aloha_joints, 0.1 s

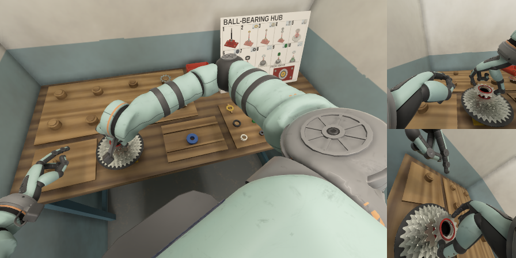R joints 68 37 -74 116 60 -92 97, 429 -7 101, 3 -4 -100, 90 43 1, 37, tips 13 6 99, 13 73 100, 5 38 53. L joints 0 25 -13 137 50 -70 66, 389 111 137, 17 -69 -71, -98 -5 -18, 0, tips 27 -66 80, 24 -92 102, 4 -34 54. Torso joints 282. Base. Camera 94 -42 578, 41 -34 -84, -58 -81 5
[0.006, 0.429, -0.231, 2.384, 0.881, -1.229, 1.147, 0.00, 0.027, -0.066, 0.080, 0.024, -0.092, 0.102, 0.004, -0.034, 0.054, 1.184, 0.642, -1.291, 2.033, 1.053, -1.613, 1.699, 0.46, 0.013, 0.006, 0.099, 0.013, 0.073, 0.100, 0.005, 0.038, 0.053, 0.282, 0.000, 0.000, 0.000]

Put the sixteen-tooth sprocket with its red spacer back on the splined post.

[0.006, 0.429, -0.231, 2.384, 0.881, -1.229, 1.147, 0.00, 0.027, -0.066, 0.080, 0.024, -0.091, 0.102, 0.004, -0.034, 0.054, 1.181, 0.639, -1.294, 2.029, 1.047, -1.610, 1.698, 0.27, 0.012, 0.013, 0.098, 0.014, 0.065, 0.099, 0.005, 0.038, 0.053, 0.282, 0.000, 0.000, 0.000]
